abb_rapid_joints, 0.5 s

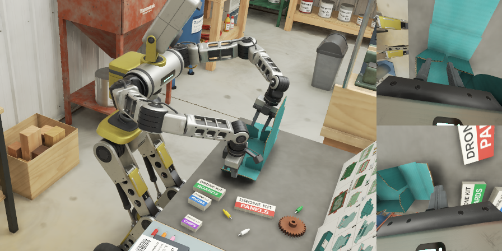R joints 109 41 -116 86 -64 70 -146, 502 -189 58, -1 23 -97, 6 -97 -23, 0. L joints 104 33 -108 81 -63 86 -43, 473 154 71, -20 -12 -97, 98 4 -21, 39. Torso joints 345. Base. Camera 842 -1420 1020, -34 78 -53, 89 45 9
T_ROB_R: MoveAbsJ [108.8,40.9,-116.3,86.0,-63.5,69.9,-146.4], vmax, fine, tool0;
T_ROB_R: g_MoveTo 0.0;
T_ROB_L: MoveAbsJ [104.4,33.4,-107.8,81.5,-63.0,85.7,-43.2], vmax, fine, tool0;
T_ROB_L: g_MoveTo 39.1;
Set_torso [344.7];
Set_base [0.0,0.0,0.0];

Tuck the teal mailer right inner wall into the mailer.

T_ROB_R: MoveAbsJ [101.2,47.8,-107.7,87.8,-53.4,61.1,-154.0], vmax, fine, tool0;
T_ROB_R: g_MoveTo 5.0;
T_ROB_L: MoveAbsJ [103.5,33.2,-108.3,81.3,-63.6,84.9,-43.4], vmax, fine, tool0;
T_ROB_L: g_MoveTo 40.4;
Set_base [-0.1,0.1,0.0];
